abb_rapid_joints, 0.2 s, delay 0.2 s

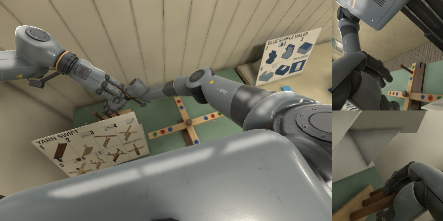R joints 60 8 -106 45 1 33 35, 504 189 112, 21 41 -89, -40 86 31, 33, tips 17 22 124, 26 72 124, 6 72 125, -15 72 121. L joints 102 80 -123 114 -16 61 48, 388 100 406, 0 -36 -93, 70 67 -26, 38, tips 16 -19 124, 26 -74 125, 6 -74 125, -15 -75 121. Torso joints 858. Base. Head -14 64. Camera 110 -15 791, 42 -11 -90, -25 -97 0
T_ROB_R: MoveAbsJ [59.6,8.3,-105.9,44.9,1.4,33.1,35.4], vmax, fine, tool0;
T_ROB_R: g_MoveTo 33.4;
T_ROB_R: Set_thumb [16.7,22.0,123.6];
T_ROB_R: Set_index [25.8,71.7,124.4];
T_ROB_R: Set_middle [5.6,72.1,124.6];
T_ROB_R: Set_ring [-14.8,72.3,121.3];
T_ROB_L: MoveAbsJ [101.7,79.6,-122.8,113.7,-16.3,60.9,47.5], vmax, fine, tool0;
T_ROB_L: g_MoveTo 37.9;
T_ROB_L: Set_thumb [16.4,-19.4,123.8];
T_ROB_L: Set_index [26.0,-73.7,124.7];
T_ROB_L: Set_middle [5.6,-73.9,124.9];
T_ROB_L: Set_ring [-15.1,-74.6,121.3];
Set_torso [857.8];
Set_base [0.0,0.0,0.0];
Set_head [-14.3,64.2];

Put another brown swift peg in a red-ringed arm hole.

T_ROB_R: MoveAbsJ [59.7,7.4,-106.1,43.6,1.7,33.5,35.5], vmax, fine, tool0;
T_ROB_R: g_MoveTo 7.1;
T_ROB_R: Set_thumb [16.7,35.4,123.6];
T_ROB_R: Set_index [24.8,60.6,124.0];
T_ROB_R: Set_middle [5.6,59.6,124.2];
T_ROB_R: Set_ring [-13.7,58.2,121.3];
T_ROB_L: g_MoveTo 38.0;
T_ROB_L: Set_thumb [16.5,-19.5,123.8];
T_ROB_L: Set_index [25.9,-73.3,124.9];
T_ROB_L: Set_middle [5.6,-74.7,124.9];
T_ROB_L: Set_ring [-15.2,-74.6,121.3];
